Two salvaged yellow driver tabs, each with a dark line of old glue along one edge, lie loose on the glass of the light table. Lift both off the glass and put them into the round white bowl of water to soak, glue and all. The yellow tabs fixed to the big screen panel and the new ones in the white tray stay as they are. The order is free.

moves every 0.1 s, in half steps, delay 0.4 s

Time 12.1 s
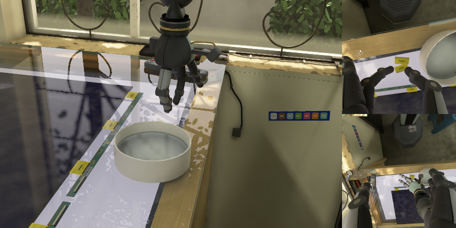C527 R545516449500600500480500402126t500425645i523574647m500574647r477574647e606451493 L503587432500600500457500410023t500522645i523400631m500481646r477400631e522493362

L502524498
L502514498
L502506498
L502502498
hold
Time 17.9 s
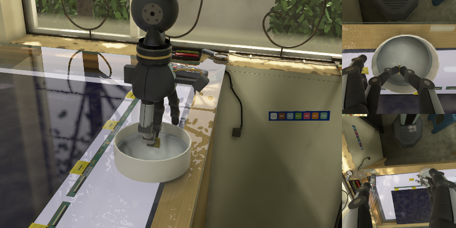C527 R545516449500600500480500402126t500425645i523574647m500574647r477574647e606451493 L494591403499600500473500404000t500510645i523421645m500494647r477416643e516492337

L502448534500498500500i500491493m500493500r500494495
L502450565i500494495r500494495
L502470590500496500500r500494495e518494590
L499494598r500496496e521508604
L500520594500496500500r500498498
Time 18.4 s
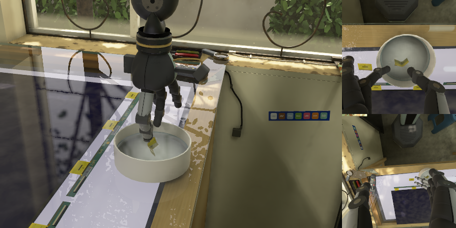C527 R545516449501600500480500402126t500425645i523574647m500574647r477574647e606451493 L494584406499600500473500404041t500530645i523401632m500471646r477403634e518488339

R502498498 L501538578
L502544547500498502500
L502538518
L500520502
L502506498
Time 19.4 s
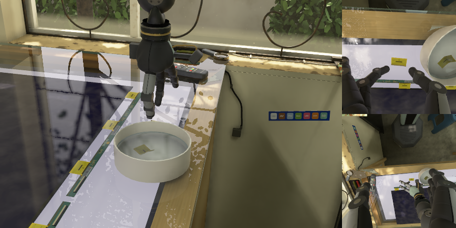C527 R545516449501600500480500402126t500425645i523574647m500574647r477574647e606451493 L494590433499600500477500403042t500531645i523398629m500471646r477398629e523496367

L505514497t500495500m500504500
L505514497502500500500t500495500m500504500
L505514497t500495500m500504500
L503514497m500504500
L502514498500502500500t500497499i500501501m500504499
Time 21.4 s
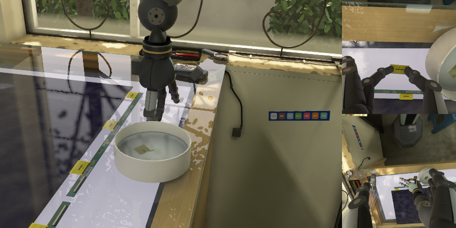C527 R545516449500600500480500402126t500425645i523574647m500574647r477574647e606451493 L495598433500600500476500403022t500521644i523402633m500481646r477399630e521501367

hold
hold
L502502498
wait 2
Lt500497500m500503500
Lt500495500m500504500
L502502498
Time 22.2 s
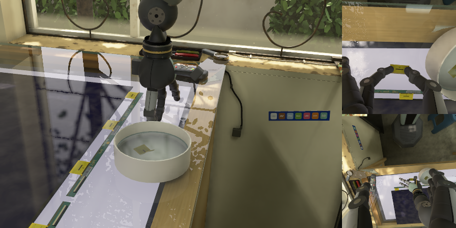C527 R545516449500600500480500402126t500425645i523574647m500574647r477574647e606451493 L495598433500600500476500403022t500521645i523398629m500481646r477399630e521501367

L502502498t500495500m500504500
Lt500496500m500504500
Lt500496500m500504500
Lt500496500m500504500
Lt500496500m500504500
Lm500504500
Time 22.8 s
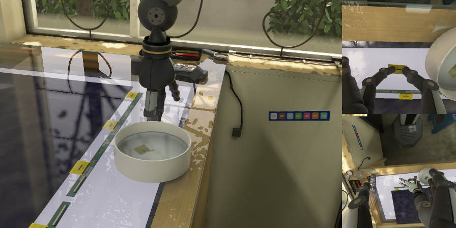C527 R545516449501600500480500402126t500425645i523574647m500574647r477574647e606451493 L494598433500600500476500403011t500515644i523398629m500486646r477399630e521501367

Lt500497501m500504501
Lt500497501m500504501
Lt500496500m500505500
Lt500495500m500506500
Lt500494500m500506500
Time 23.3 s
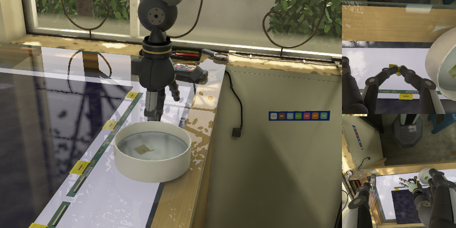C527 R545516449500600500480500402126t500425645i523574647m500574647r477574647e606451493 L494598433500600500476500403001t500510644i523398629m500491646r477399630e521501367

Lt500497499m500505498r500499499
Lt500492497i500503503m500511495r500501500
Lt500488495i500506505m500517492r500504503
Lt500488495i500506505m500518492r500506505
L502500498i500506505r500505504
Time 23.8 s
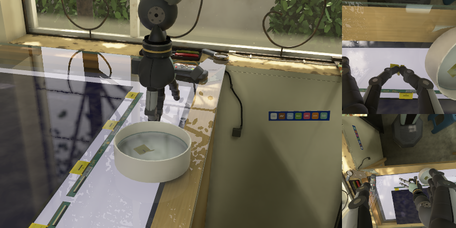C527 R545516449500600500480500402126t500425645i523574647m500574647r477574647e606451493 L494598433499600500476500403000t500509646i523398629m500493648r477399631e521501367

L503494497i500506505r500504503
L503480497i500507505r500504502
L501460496i500507505r500503502
L504438483500498500500r500502501
L508420461500494500500i500504503r500505503
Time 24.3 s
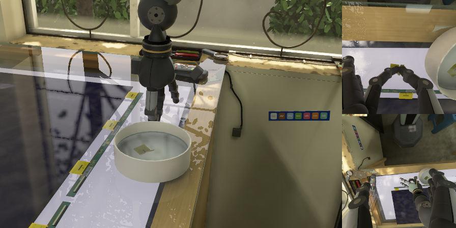C527 R545516449501600500480500402126t500425645i523574647m500574647r477574647e606451493 L494598433500600500476500403000t500508646i523404635m500494648r477407637e521501367

L512430436500494500500
L515460411500494498500i500501500e486464411
L516486398500494498500i500499499r500503502e484478401
L518502396500494498500e486492399
L517510412500496498500e490502416
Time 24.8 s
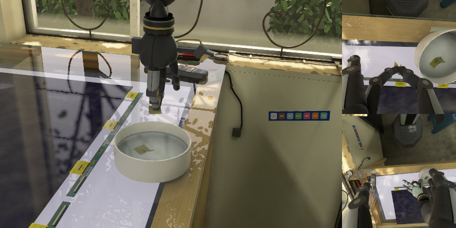C527 R545516450500600500480500402126t500425645i523574647m500574647r477574647e606451493 L495584428499600500479500402000t500508646i523412641m500494648r477413641e521493361

L513508438500496500500r500500499
L508504463r500499499
L505502487r500500499
Lr500503501
Lr500504502
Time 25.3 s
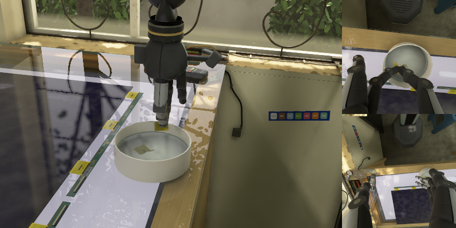C527 R544516449501600500480500402126t500425645i523574647m500574647r477574647e606451493 L499582403500600501483501401000t500508646i523416643m500494648r477417643e518488336

Lr500505502
hold
L502502498
L504518499
L506536501
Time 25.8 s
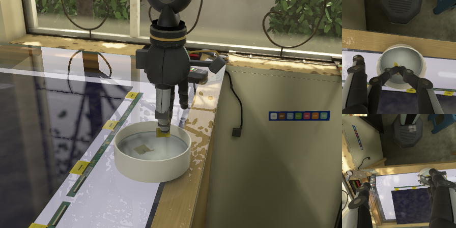C527 R545516449501600500480500402126t500425645i523574647m500574647r477574647e606451493 L500583400500600500484500401000t500508646i523416643m500494648r477420644e518488331

L506542501
L504536499
L503520497
L503506497500500500500
hold
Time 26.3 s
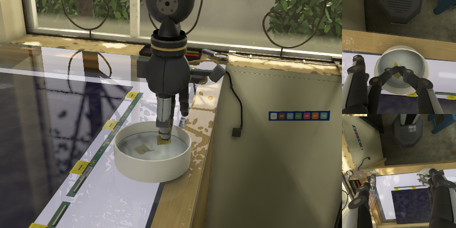C527 R545516449500600500480500402126t500425645i523574647m500574647r477574647e606451493 L500589400500600500484500401000t500508646i523416643m500494648r477423645e516492332

L502498500
Lm500517492r500499500
Lt500497497m500508495r500493497
L502496498t500512499i500490494m500490498r500483491
L502494498t500521499i500485489m500478498r500482489
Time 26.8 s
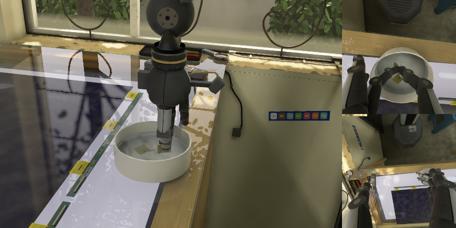C527 R545516449500600500480500402126t500425645i523574647m500574647r477574647e606451493 L501592400500600500484500401000t500508646i523416643m500494648r477423645e515494332

L502490498t500522500i500486489m500476500r500482487
L502478498t500515500i500491493m500484500r500490492
L502460498m500493500r500494495
L501432496e520454496
L500408492i500496497e534428497
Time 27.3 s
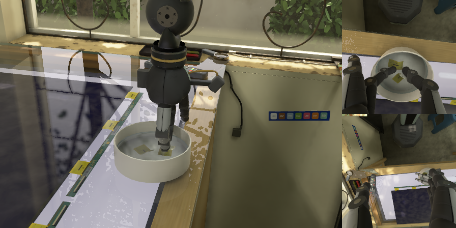C527 R545516449501600500480500402126t500425645i523574647m500574647r477574647e606451493 L501591400500600500484500401020t500520645i523408638m500482646r477406636e516494332

L499400486i500496497r500499499e539426491
L498406480i500496497e534442486
L497430478i500496496e528456488
L496456482i500497497e525462494
L499480488
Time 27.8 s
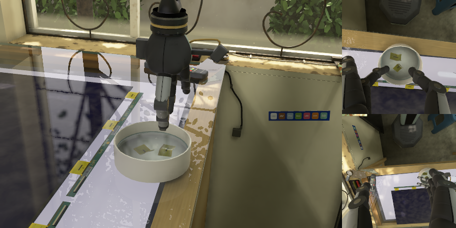C527 R545516449501600500480500402126t500425645i523574647m500574647r477574647e606451493 L500572399500600500484500401042t500531645i523401633m500471646r477398630e522480330

L501492496
hold
hold
hold
hold
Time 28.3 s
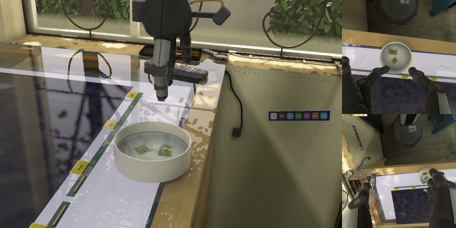C527 R545516449501600500480500402126t500425645i523574647m500574647r477574647e606451493 L500561395500600500484500401042t500531645i523398629m500471646r477397629e528472327

hold
L504500499
hold
hold
hold
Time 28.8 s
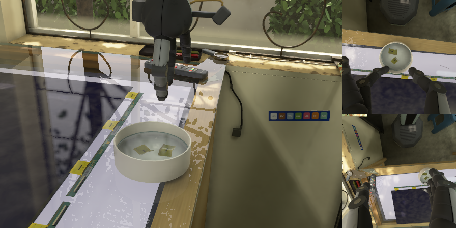C527 R545516449501600500480500402126t500425645i523574647m500574647r477574647e606451493 L500561395500600500484500401042t500531645i523398629m500471646r477397629e527472327

hold
hold
hold
hold
hold
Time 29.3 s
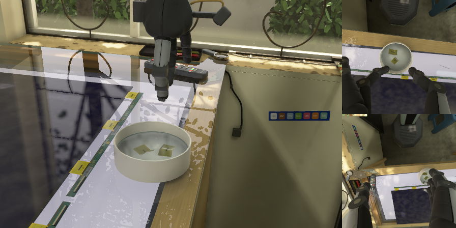C527 R545516449501600500480500402126t500425645i523574647m500574647r477574647e606451493 L500562396500600500484500401042t500531645i523398629m500471646r477397629e527472327

done
